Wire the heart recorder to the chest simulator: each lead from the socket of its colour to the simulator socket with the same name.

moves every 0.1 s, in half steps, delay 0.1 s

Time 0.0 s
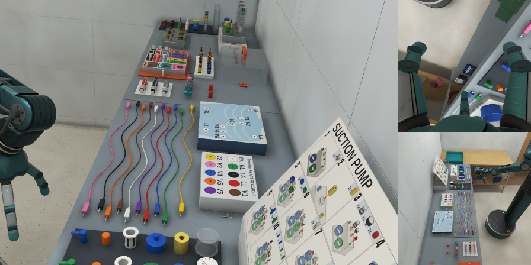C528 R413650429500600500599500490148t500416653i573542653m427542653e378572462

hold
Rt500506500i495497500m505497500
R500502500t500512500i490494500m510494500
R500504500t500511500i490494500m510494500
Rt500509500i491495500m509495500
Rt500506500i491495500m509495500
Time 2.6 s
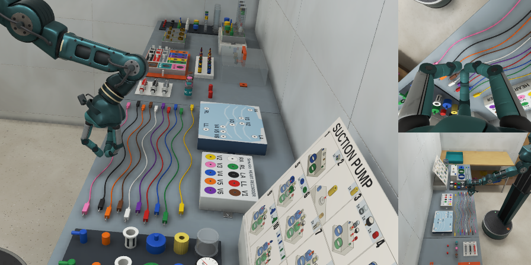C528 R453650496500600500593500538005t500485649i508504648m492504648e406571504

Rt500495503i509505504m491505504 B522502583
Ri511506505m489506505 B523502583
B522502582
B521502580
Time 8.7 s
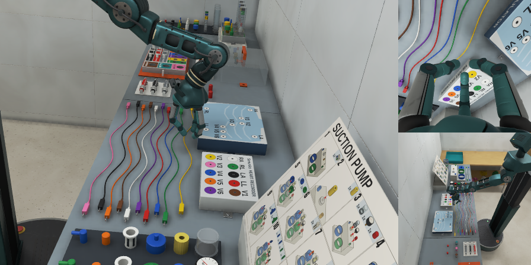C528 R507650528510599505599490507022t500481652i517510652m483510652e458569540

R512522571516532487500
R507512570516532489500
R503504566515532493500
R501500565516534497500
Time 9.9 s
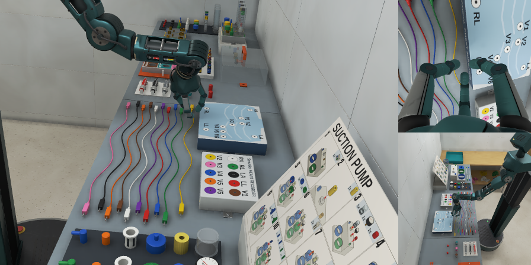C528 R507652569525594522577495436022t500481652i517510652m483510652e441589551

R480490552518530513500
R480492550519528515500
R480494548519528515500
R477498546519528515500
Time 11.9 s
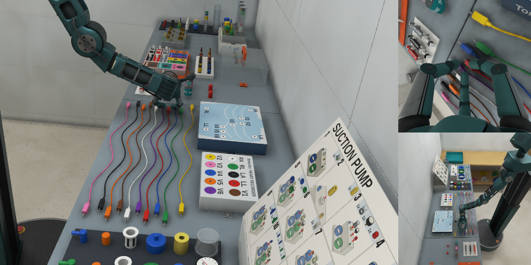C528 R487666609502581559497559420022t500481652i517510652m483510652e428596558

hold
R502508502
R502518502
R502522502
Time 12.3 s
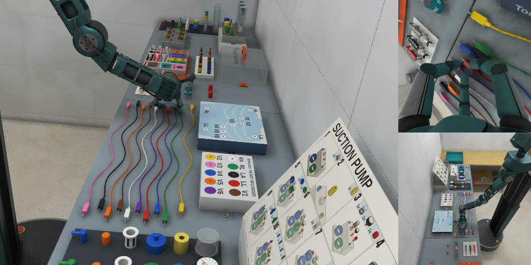C528 R487668609502581559497559419022t500481652i517510652m483510652e429596558

R502520500t500502500i498499500m502499500
R500516500t500504500i496498500m504498500
R498512500t500504500i496498500m504498500
R498510500t500504500i496498500m503498500
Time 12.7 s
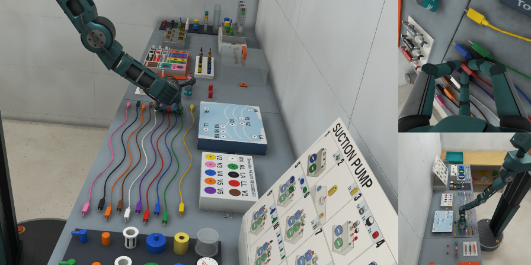C528 R487671609503580559497559420015t500484652i514508652m487508652e435593558

R498510500t500504501i501501501m499501501
R498512500t500504500
Rt500505500
Rt500506500
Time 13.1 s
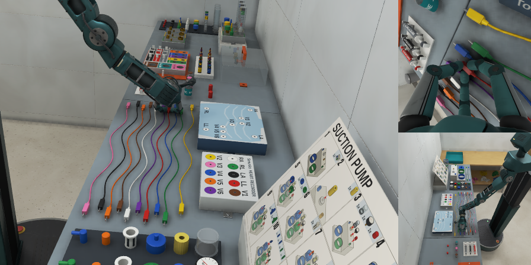C528 R487671609503580560497560420011t500489653i513507652m487507652e437591558

Rt500501500i501500501
R498506500t500507496i492495496m508495496
R498500500i493496497m507496497
R498488500i492495496m508495496
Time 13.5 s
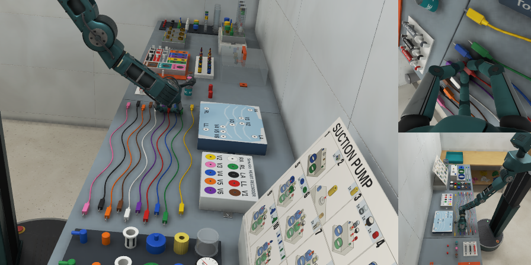C528 R487671609503580560497560420008t500491652i512507652m488507652e437592558

R496476501t500506497i491495496m509495496
R496468501t500505498i490494495m510494495
R498470500i489494494m511494494
R500482500t500505497i488493493m512493493
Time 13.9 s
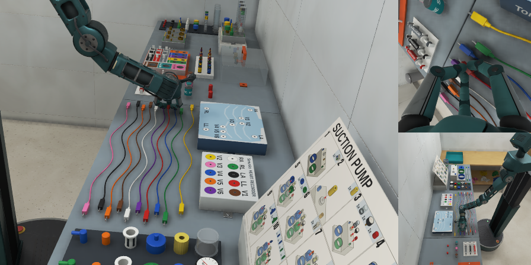C528 R487666609503581559497559419005t500496650i512507652m488507652e429596558

R500494500t500505497i487492493m513493493
Rt500506496i486492492m514492492
Ri485491491m515491491
R500498500t500506496i484491490m516491490
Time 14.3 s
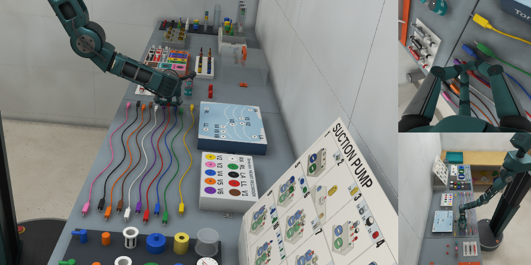C528 R487665609502581559497559419003t500497649i512507652m488507652e427597558

R503490495496500499500t500507496i483490489m517490489
R508480489491498497500i482490488m518490489
R511476482485494496500t500507496i481489488m519489488
R516476477481490493500t500508496i480489487m520489487
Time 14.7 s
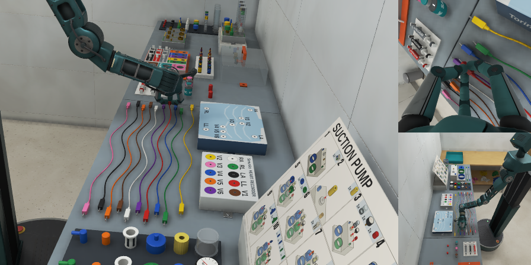C528 R488662607503583556499556417002t500498649i511507652m488507652e426597558

R520474472474488492500t500508495i479488486m521488486
R523472468470486491500t500509495i478488485m522488485
R525474466466484489500t500509494i477487484m523487484
R524476464466484489500t500510494i476487483m524487483
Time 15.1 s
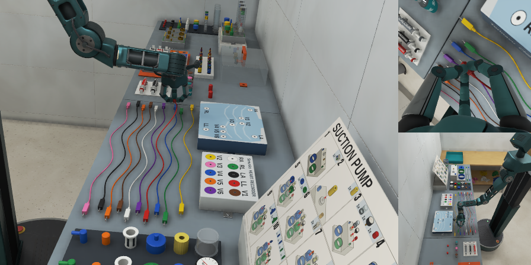C528 R492657601504592539510538408002t500499649i511506652m489507651e427597558

R524478464466486489500t500510493i475486482m525486482
R524482464468486489500t500511493i474486481m526486481
R524484464468484489500t500510493i474486481m526486481
R524484464466484489500i474486481m526486481
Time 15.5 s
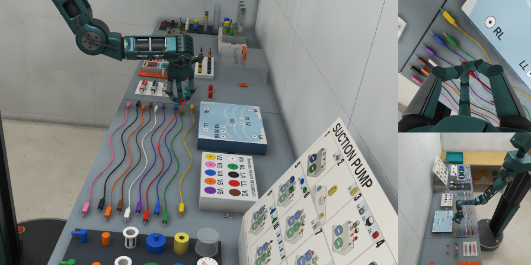C528 R498653592509598516523513404001t500500648i511506652m489507651e431595560

R524486464466486489500i474486481m526486481
R526488463468486489500t500509494i474486481m526486481
R526490463468484489500i473487481m526487481
R524492462466484489500t500509495i473487481m527487481
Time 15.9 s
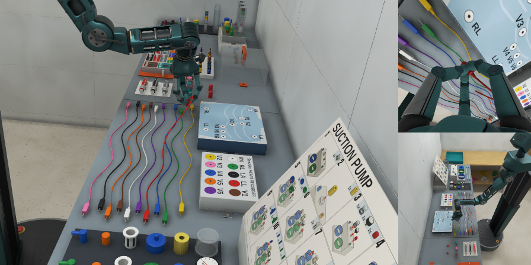C528 R504650583517598493533488407001t500500648i511506652m489507651e434593562

R524494462466486489500i473487481m527487481
R524496464466486489500i473487481m527487481
R524498462466486489500i473487481m527487481
R526500461468484489500i473487481m527487481
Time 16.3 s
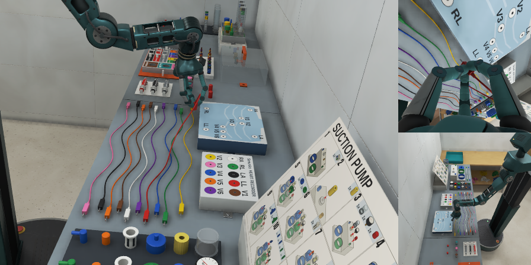C528 R509649574526592471541462417001t500500648i511506652m489507651e436591564

R524504464468484489500i473487480m527487480
R524506464468486489500i473487480m527487480
R519510468472488490500t500508495i472487480m527487480
R516514475479490493500i472488480m528487480
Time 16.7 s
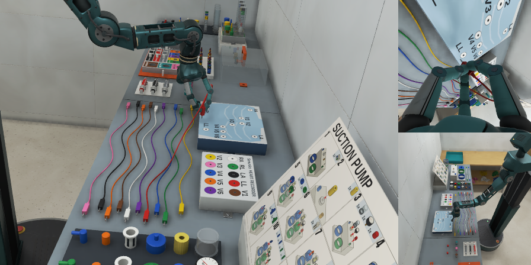C528 R515649566537581454546441433001t500500648i511506652m489507651e437590566

R513520480487494496500i472488480m528488480
R512520484i472488480m528488480
R506514489498500498500i472488480m528488480
Ri472488480m528488480
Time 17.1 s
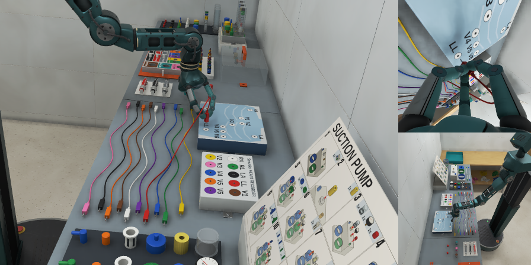C528 R518653562541576449547435440001t500500648i511506652m489507651e438590567

Ri472488480m528488480
Rt500507495i472488480m528488480
Ri472488480m528488480
R500504502502500502500i471488480m528488480
R500510502503502504500t500507496i471488480m528488480
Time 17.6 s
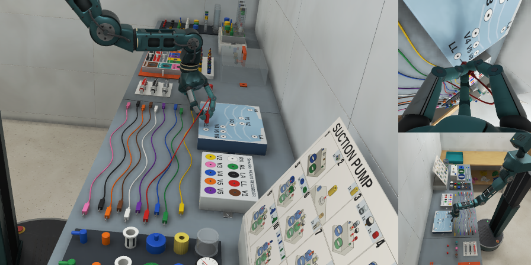C528 R518653561541576449546434440001t500500648i511506652m489507651e438590567

R502512500i471489479m529488479
R500510500i471489479m529488479
R500508500i471489479m529488479
R498508500i471489479m529488479
